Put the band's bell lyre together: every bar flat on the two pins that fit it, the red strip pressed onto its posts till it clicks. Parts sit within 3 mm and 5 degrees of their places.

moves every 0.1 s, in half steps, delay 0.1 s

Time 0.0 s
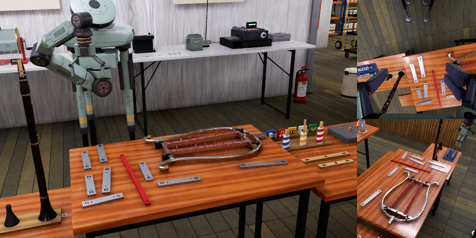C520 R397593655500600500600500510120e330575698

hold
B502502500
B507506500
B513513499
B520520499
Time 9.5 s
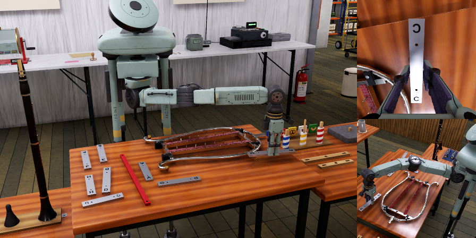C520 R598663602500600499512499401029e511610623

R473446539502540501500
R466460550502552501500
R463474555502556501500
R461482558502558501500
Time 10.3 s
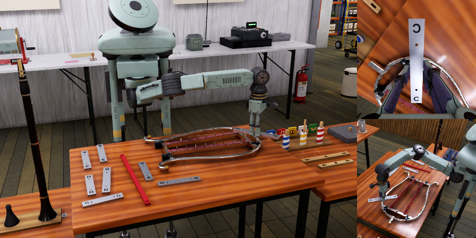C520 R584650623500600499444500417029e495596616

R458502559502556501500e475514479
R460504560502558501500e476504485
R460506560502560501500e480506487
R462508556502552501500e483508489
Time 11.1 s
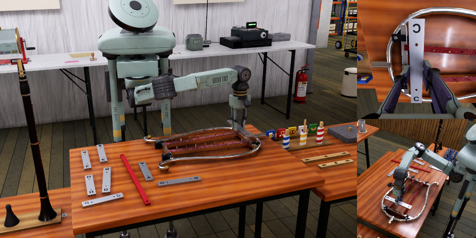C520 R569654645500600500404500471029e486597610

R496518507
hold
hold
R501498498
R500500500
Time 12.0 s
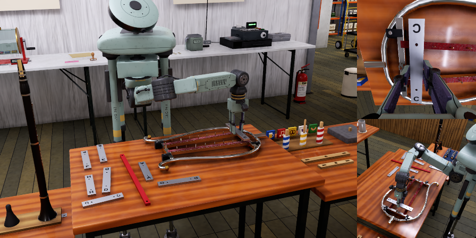C520 R568659646500600499404500471029e485598610

R502522501
R500522500
R498520499
R500514500
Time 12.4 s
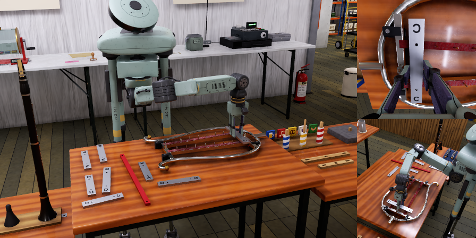C520 R568663647500600499404500471029e486600609

hold
hold
hold
R500502500500500500510
R500502500500500500503
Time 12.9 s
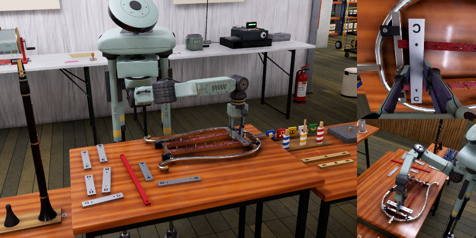C520 R568664647500600500404500471029e486601609

R500488500
R500458500
R485440490
R455438474
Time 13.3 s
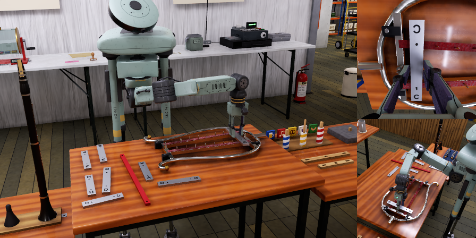C520 R568661647500600500404500471033e486599609

R428452457500502500500
R411468446
R405486444502502501500e396504474
R404496442502502501500
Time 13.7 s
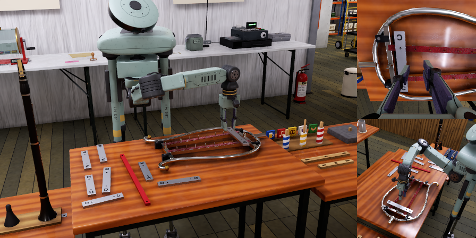C520 R555651639501600499404500472033e470594606

R401500439
R401500439499504502500
R402500442
R402500442
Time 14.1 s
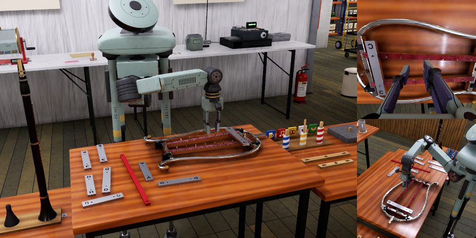C520 R535650627501600500403501474033e447596603

R403500441502502501500e394524511
R404500442e399526517
R403502441501504503500e402524523
R401502439e405522530
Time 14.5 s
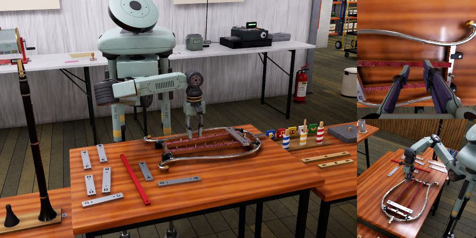C520 R514650615501600500403501475033e425601605

R404500442499502502500e410524533
R401500439499502502500
R402500442500504500500e419506548
R402500442e426488557
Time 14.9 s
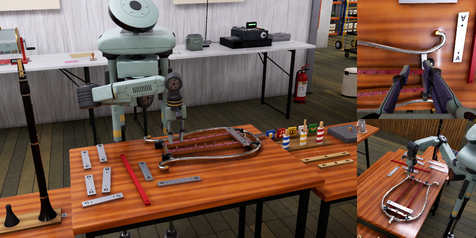C520 R494650602501600500403501477033e405606612

R404500442499502502500e435492554
R403500441499502502500e442510546
R404502442e449512543
R404502442499504502500e457486549
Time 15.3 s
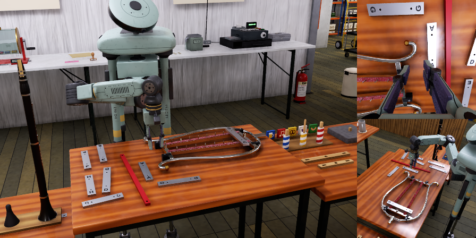C520 R473650590501600500402501479033e390606623

R402500442e463482547
R402498442499504502500
R403504441
R404508442500502500500
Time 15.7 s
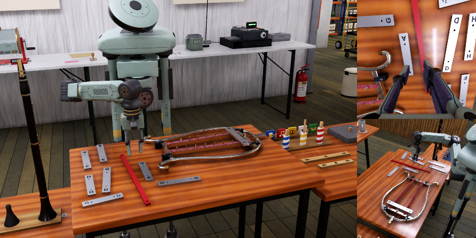C520 R455650580500600500402500481033e382605632

R408516444
R415526448499504502500
R438536460
R459540474
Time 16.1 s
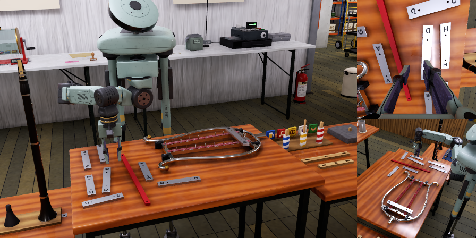C520 R436653568501600501402501482033e378609636

R481534488
R495518497
hold
hold
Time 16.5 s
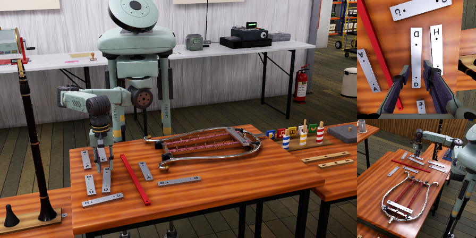C520 R428660563500600500401500484033e377612636

R501518498500502500512
R501538498
R500550500
R500548500
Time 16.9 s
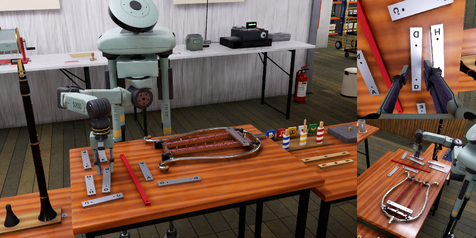C520 R428664563500600500401500484037e377614636

R500536500
R500526500
R500512500
R500504500
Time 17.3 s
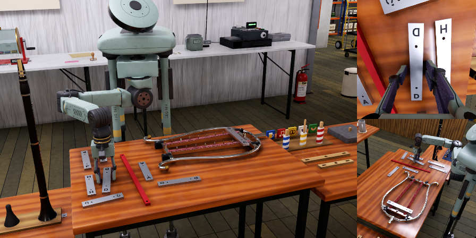C520 R428672563500600500401500484045e376618636

hold
hold
R500500500500500500473
hold
hold
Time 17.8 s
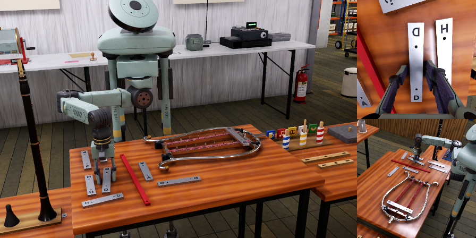C520 R428672563500600500401500485044e376618636

hold
hold
hold
hold
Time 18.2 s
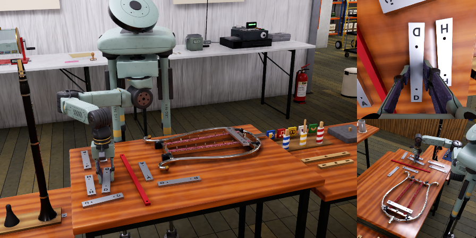C520 R428672563500600500401500484030e376618636

hold
R500484500
R500456500
R510430506
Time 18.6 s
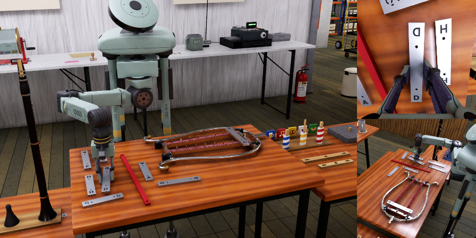C520 R428670563500600500401500485029e376617636

R527412517
R551418532500498500500
R574438547
R592462556500496500500e516480486
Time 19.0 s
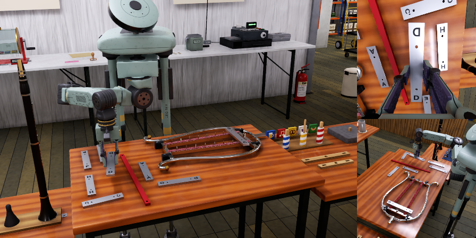C520 R435654567500600500401500484029e378609636

R597480559
R598492562
R601496564503496499500
R601498564
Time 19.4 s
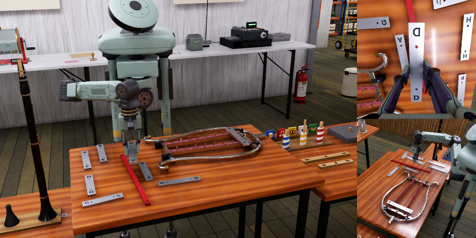C520 R453650578500600499402500483029e382605633

R602500563501496498500
R601500562
R599500561501496498500
R601500564
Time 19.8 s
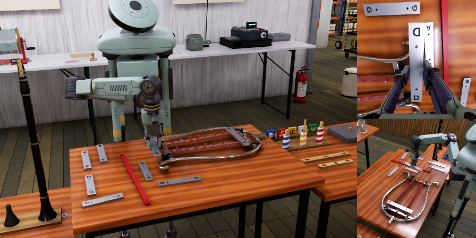C520 R474650591500600500402500480029e391600625

R600500563
R600500563500496500500e576480456
R601498562e584502447
R599498561501496498500e594514446
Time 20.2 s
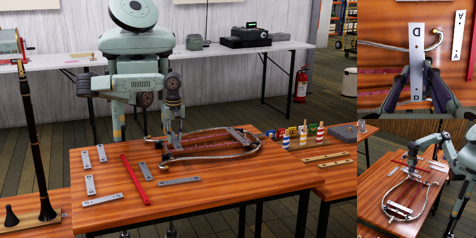C520 R497650606499600500403499477029e406595616

R599500561e597504455
R601500564501496498500e605494465
R601498564e612510465
R601498564498496499500e618514471
